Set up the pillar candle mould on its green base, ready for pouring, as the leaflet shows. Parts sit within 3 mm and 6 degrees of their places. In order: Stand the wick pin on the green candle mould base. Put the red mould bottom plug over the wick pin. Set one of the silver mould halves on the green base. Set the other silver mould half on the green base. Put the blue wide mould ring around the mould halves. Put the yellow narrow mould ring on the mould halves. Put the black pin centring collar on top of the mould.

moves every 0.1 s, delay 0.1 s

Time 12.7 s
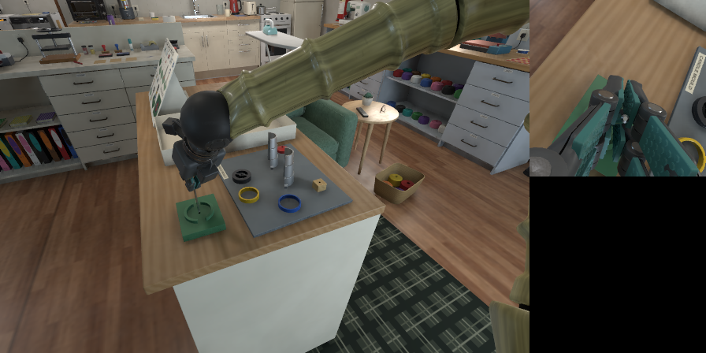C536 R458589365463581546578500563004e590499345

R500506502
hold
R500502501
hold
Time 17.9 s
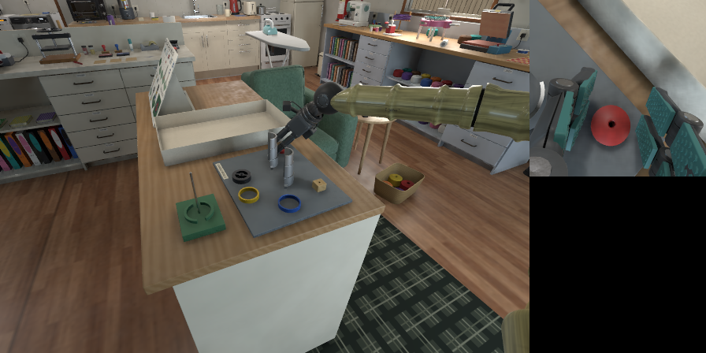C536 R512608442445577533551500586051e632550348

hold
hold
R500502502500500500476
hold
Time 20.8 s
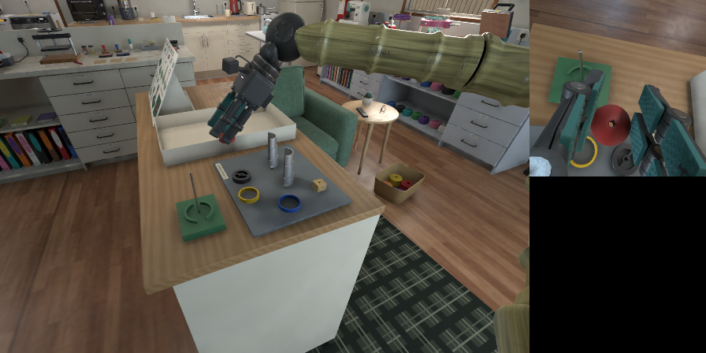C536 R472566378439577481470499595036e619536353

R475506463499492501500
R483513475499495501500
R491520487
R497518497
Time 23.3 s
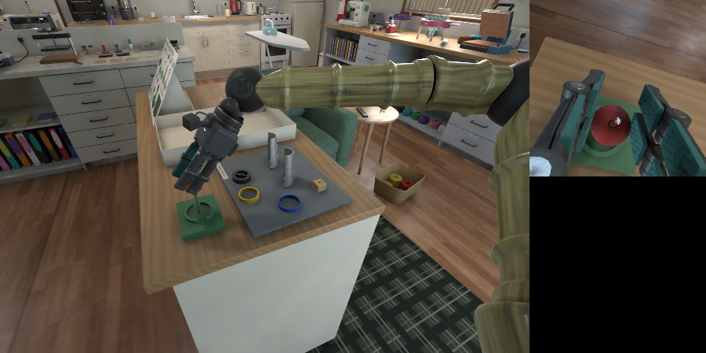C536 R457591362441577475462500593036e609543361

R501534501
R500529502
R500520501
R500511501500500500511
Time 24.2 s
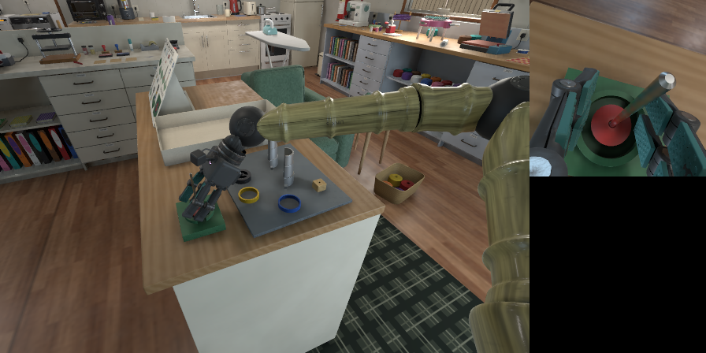C536 R457606362440576475462500593048e609548363

R502494502
R505485504
R515476509500501500500
R527472515500503499519
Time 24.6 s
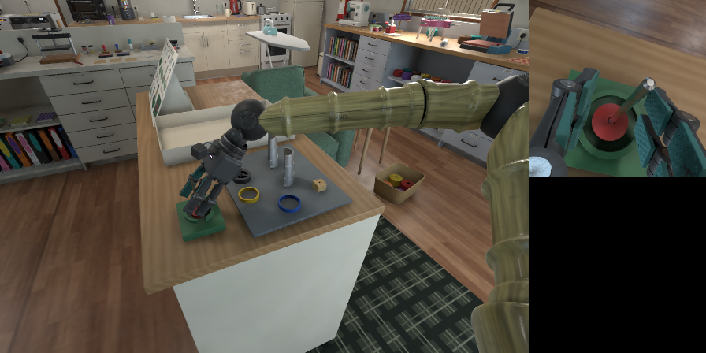C536 R460599363440577476463500593048e612547360

R535472520500506499500
R538475524501508499500
R539480527501509498500
R539482529500509498500
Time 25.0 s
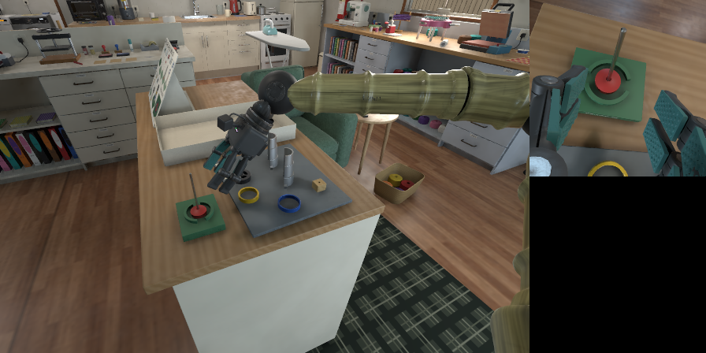C536 R477588373439578484473499596067e626544351

R540483530500508498500
R540484529500508498500
R540483529500509498500
R540483529500509498500
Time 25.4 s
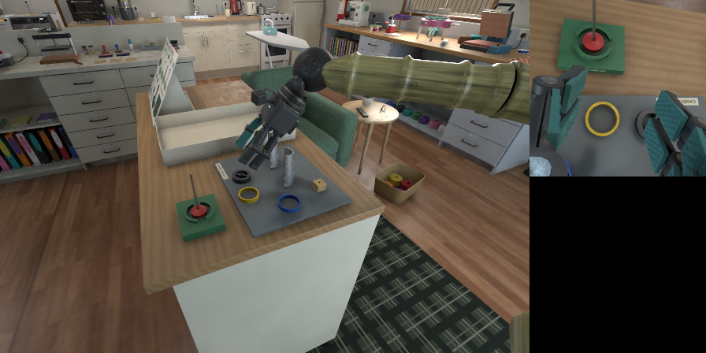C536 R494579385439579492486500599067e637544342

R539483530500508498500
R538485529500508498500
R532490525500507498500
R525498519500505498500
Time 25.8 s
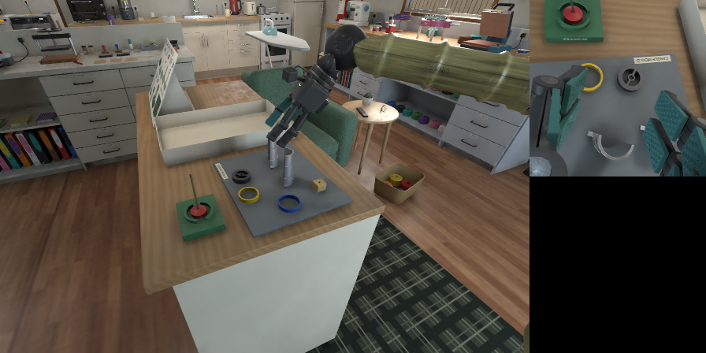C536 R511572397440580499498500600067e643544335

R514511512
R506519507500501500500
R502517503
R501510501
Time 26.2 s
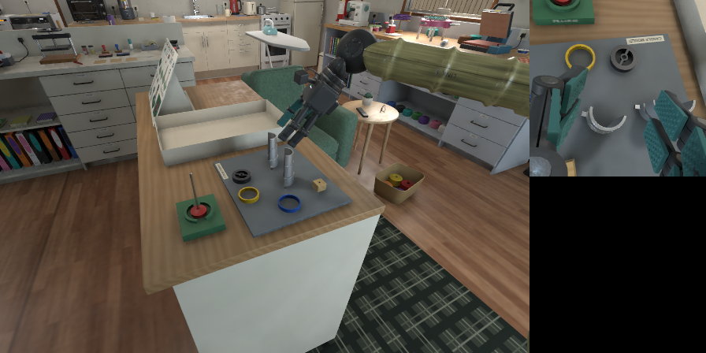C536 R515577400441581500500500600067e645546334

hold
R499502502
hold
hold
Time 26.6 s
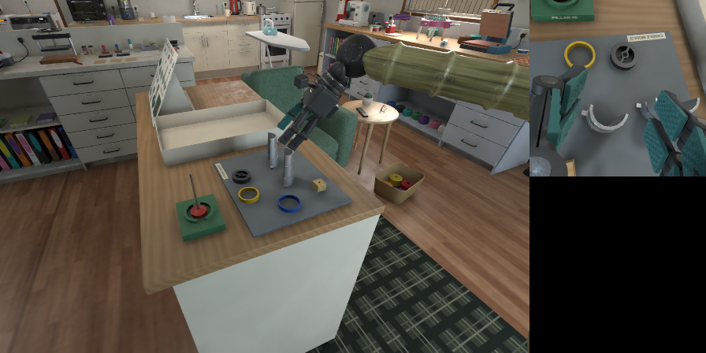C536 R515578400441581500500500600067e645547334

R497506501500500500492
R494512500
R491521500
R490527500
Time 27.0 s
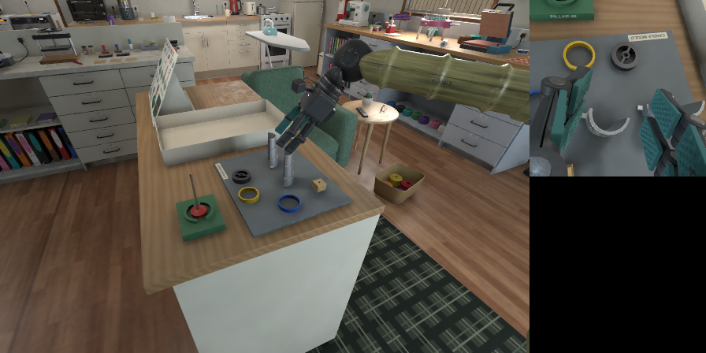C536 R513583399441581500500500600059e645548335

R493525501
R496519501
R498511501
R500507501
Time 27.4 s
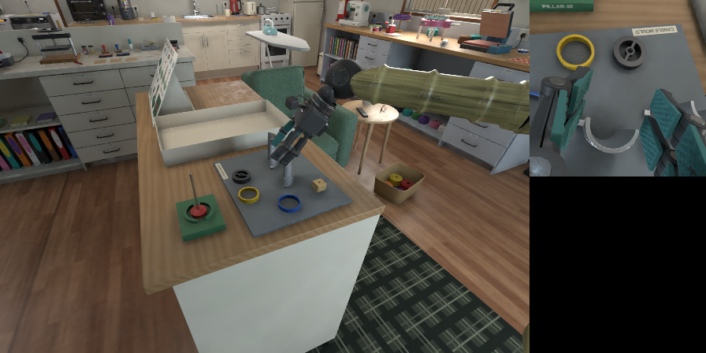C536 R510591399441581500500500600059e644550337

hold
hold
R500501501500500499477
hold
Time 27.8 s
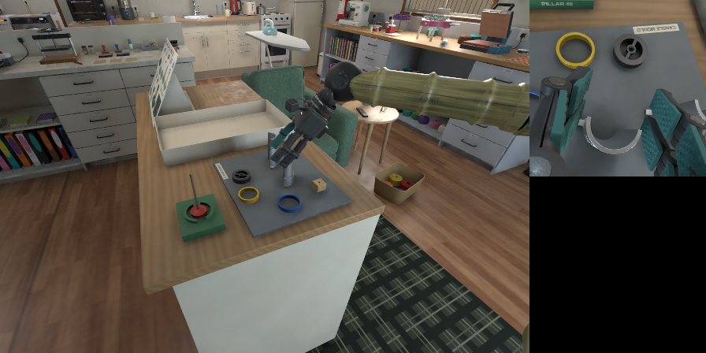C536 R511592399441581501500500600058e644550337

hold
hold
hold
hold
R499493502
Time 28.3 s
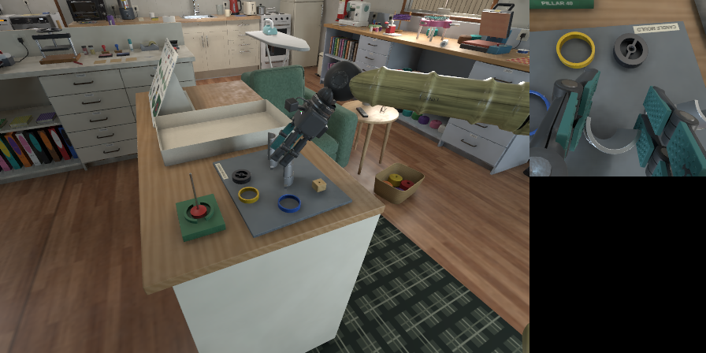C536 R511591399442581501500500600046e644549337

R498484501
R491477495500497500500
R481475488500495500500
R468483480500493500500
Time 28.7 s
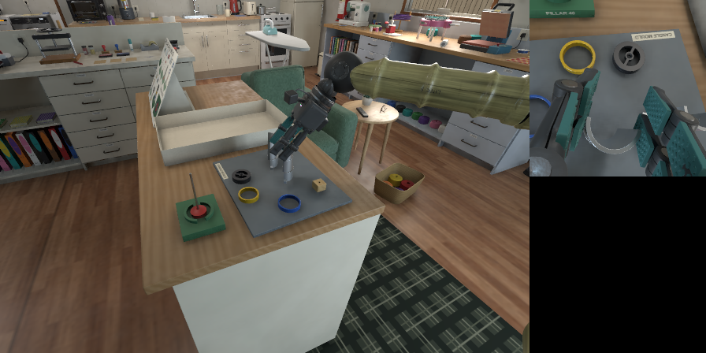C536 R508584397441581499498499600046e641545338

R459493473500491500500
R456497471500490500500
R456497470500490500500
R456497470500490501500
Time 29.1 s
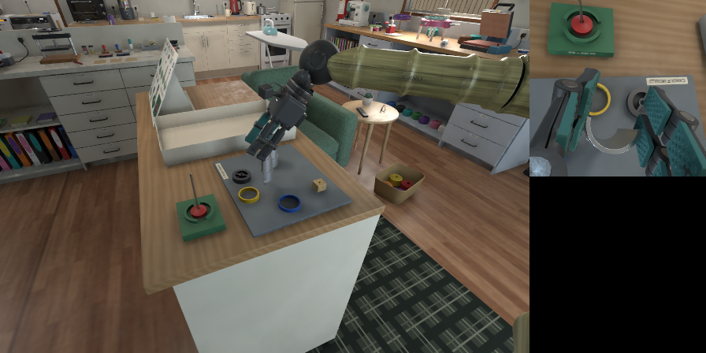C536 R490580385443582491484499599046e631540345

R456498470500490501500
R456498471499490500500
R456498471500490500500
R460500474500492501500
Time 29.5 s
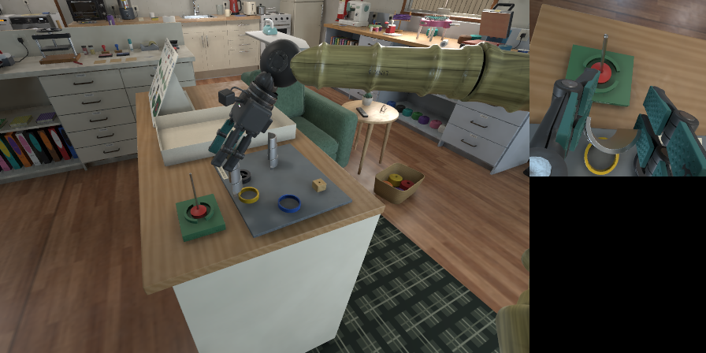C536 R471578371445582483469500595046e616535354

R466504478500494501500
R478512487500496500500
R488519495
R495516499
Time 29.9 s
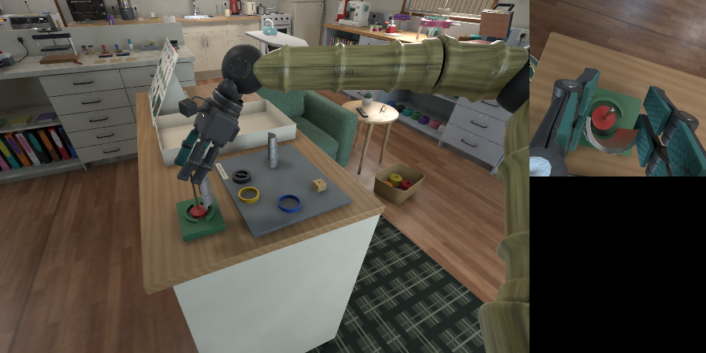C536 R458581362447582479461499592046e607534359

R500510501
R501504502
hold
hold
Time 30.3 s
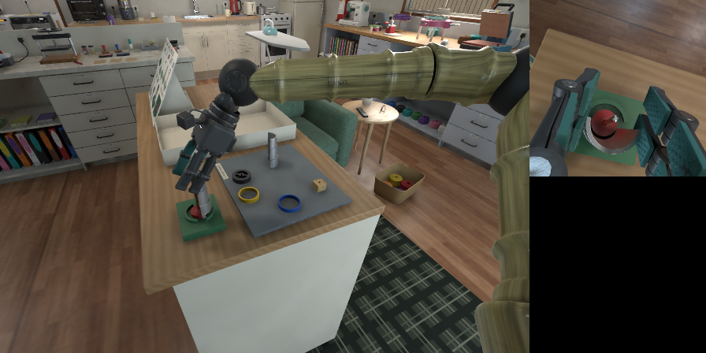C536 R457585362446581479462499592046e606535359

hold
hold
R500501501
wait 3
R500502501
R500504501500499501500
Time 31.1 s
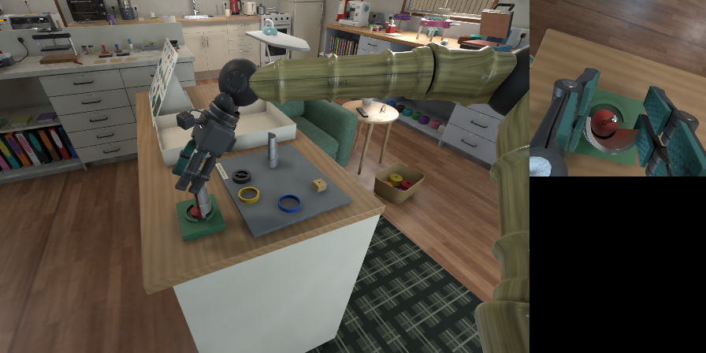C536 R457585362446582479462499592046e606535359

R499504501
hold
R499502501
R499502501
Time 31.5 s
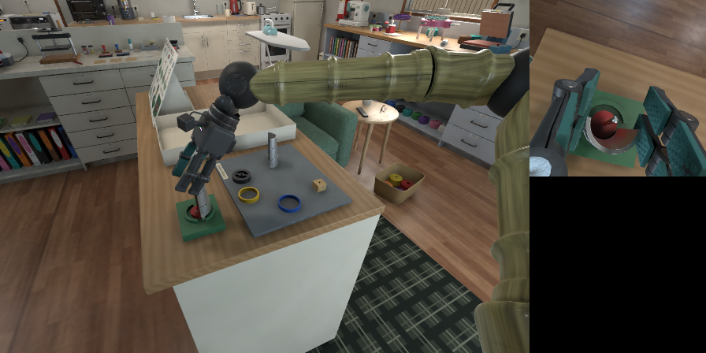C536 R457586362446581478461499592046e607536360

R499502501
R499502501
hold
R500502501
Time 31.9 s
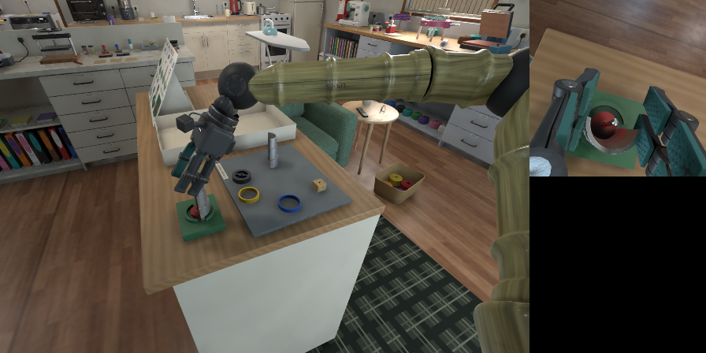C536 R457587362446581478461499592046e606536360

R501502502
R501503502
R500504502
R500506502
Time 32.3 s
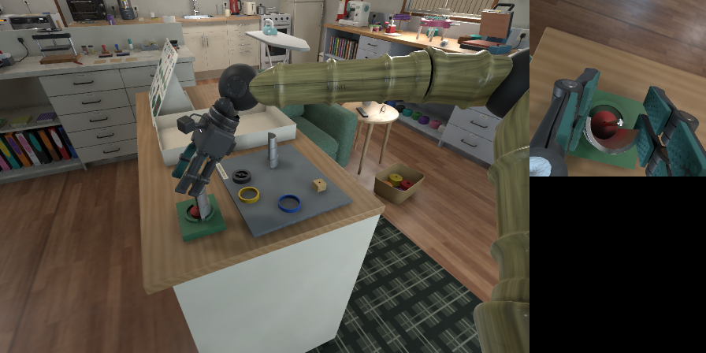C536 R457588362446581478461499592046e606536360

R501506501
R501506501
R500504501
R500501501
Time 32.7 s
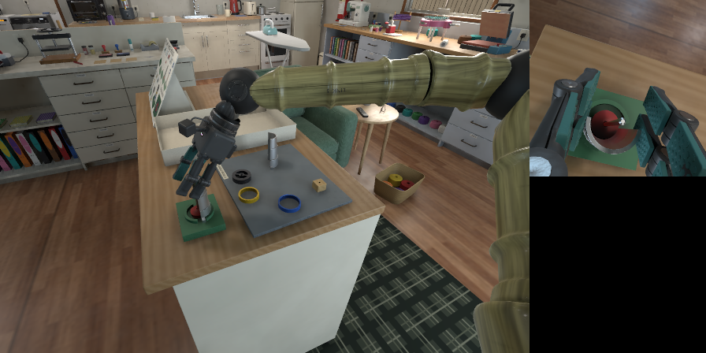C536 R457589362445581478461499592046e606537360

hold
hold
hold
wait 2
R500502502499500500515
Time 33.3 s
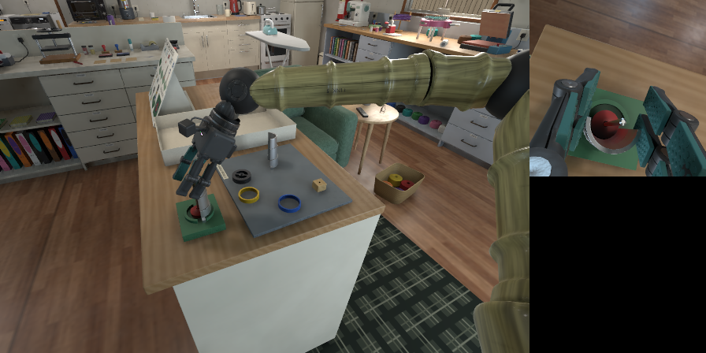C536 R457589362446581478461499592046e607537360

hold
hold
hold
hold
